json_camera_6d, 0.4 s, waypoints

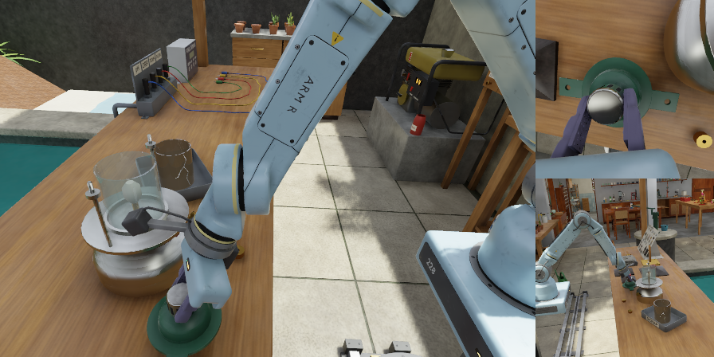R -124 155 431, -50 80 34, -33 -53 78, 36. Base. Camera 460, 5 -83 -55
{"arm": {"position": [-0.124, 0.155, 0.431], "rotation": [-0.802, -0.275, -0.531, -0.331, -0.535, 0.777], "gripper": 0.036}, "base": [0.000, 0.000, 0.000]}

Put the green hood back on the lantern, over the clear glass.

{"arm": {"position": [-0.098, 0.023, 0.408], "rotation": [-0.820, -0.317, -0.478, -0.254, -0.546, 0.798], "gripper": 0.026}, "base": [0.000, 0.000, 0.000]}
